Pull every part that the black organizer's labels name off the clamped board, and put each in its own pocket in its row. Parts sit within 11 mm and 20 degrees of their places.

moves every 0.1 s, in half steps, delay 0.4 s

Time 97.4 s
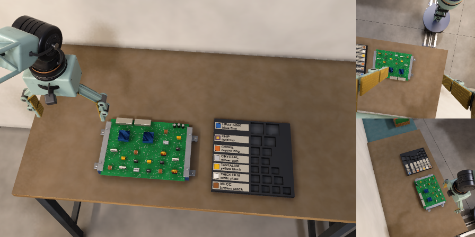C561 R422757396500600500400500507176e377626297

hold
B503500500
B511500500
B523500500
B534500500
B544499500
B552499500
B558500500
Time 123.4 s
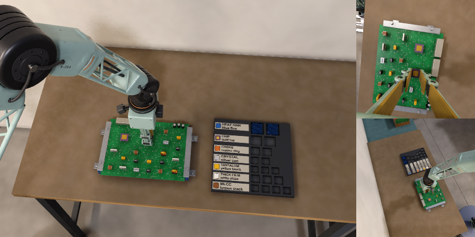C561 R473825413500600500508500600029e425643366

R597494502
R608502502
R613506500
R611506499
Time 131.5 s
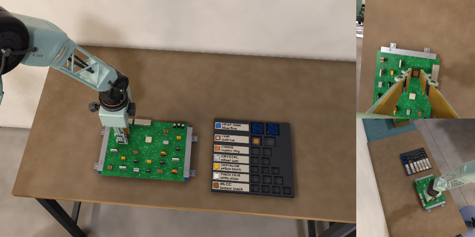C561 R450826415500600500508500600029e413639370

R527466498
R557470498
R585484499
R602496500
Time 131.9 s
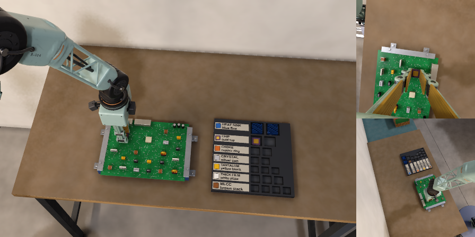C561 R451823415500600500508500600029e412637368

R609502499
R613504496
R612504498
R612506498
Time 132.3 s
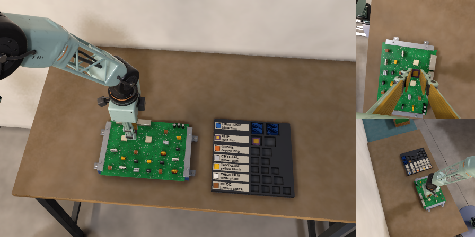C561 R461818415499600500508500600029e416637365

R612506498
R612506498
R610504497
R612504498
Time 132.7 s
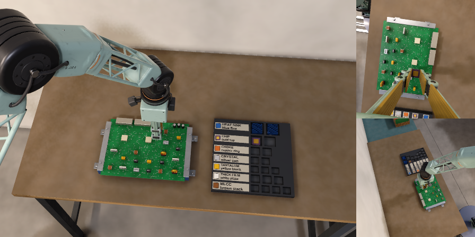C561 R485818415498600500508501600029e429645363

R612504498
R611506499
R611506499
R609506499
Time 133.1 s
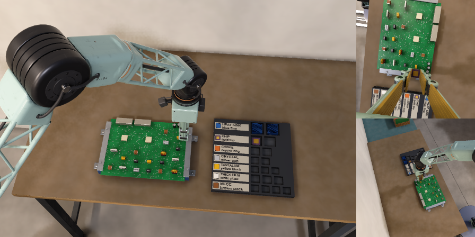C561 R509819415498600499508501600029e442654362

R610504497
R612506498
R611506499
R611508499
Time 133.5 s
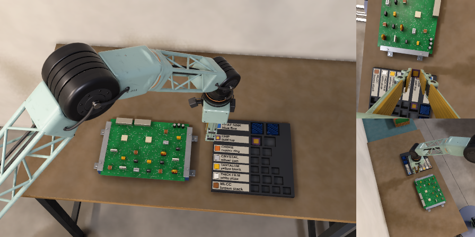C561 R535819415498600499508501600029e458670361

R609506499
R609508499
R598514500
R582524502
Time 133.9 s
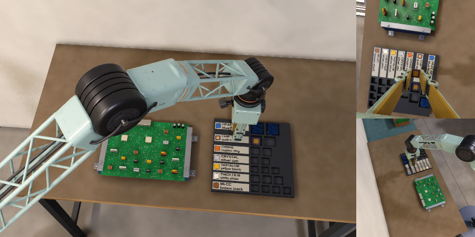C561 R556820414498600499508501600029e467682360

R558532501
R532534503
R512528503
hold
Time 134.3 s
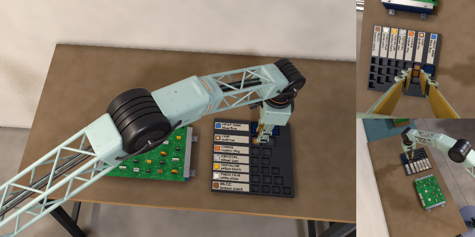C561 R578821414498600499508501600029e480705360

hold
hold
R499500502
R499506502
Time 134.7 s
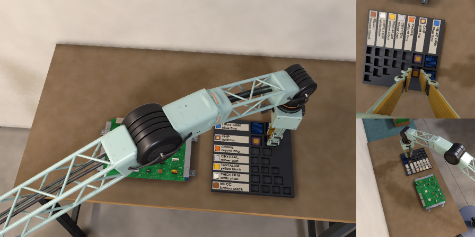C561 R586827414499600500508500600029e485719360

R499514502
R499518502
R497516501
R498512499
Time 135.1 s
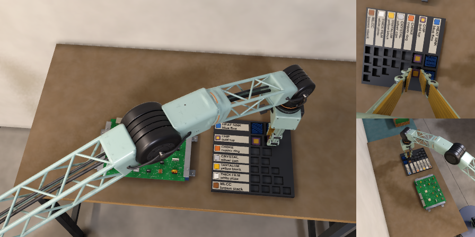C561 R586828414500600500508500600029e484718360

R500506500
R500502500500500500510
R500500500500500500509
hold
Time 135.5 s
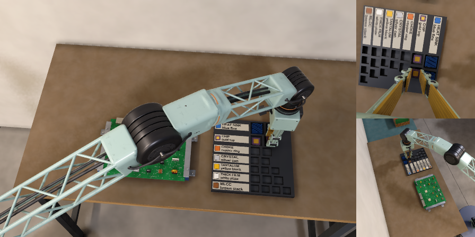C561 R586831414500600500508500600029e485719361

hold
hold
hold
hold
hold
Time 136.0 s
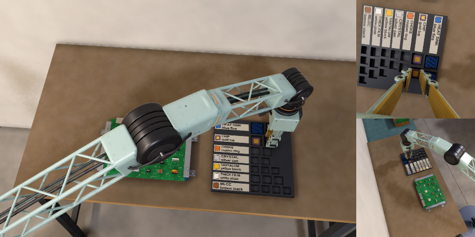C561 R586832414500600500508500600029e485719361

R500494500
R500482500
R494466498
R481452494
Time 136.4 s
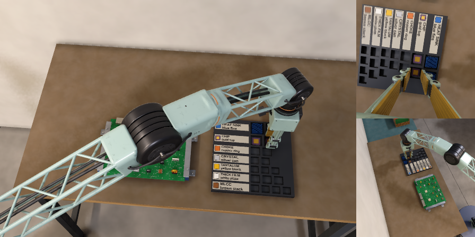C561 R586831414500600500508500600038e485719361

R462450488500500500478
R440462479
R425480472
R412486467
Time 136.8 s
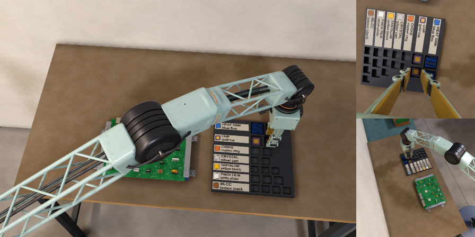C561 R585827414500600500508500600038e484717360

R402488465
R396490462
R397490461
R397492461
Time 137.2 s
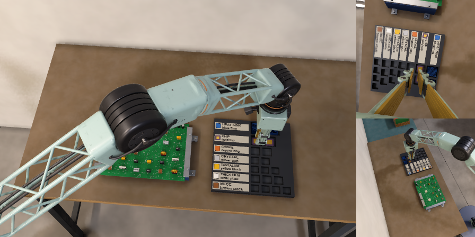C561 R572820409501600500508499600016e476694357

R397490461
R396492462
R396492462
R398492463
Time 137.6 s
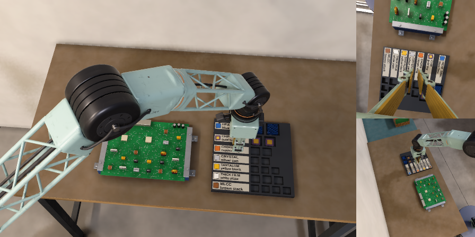C561 R550819401502600501508499600016e464671353

R398492463
R398492463
R400494464
R410498466
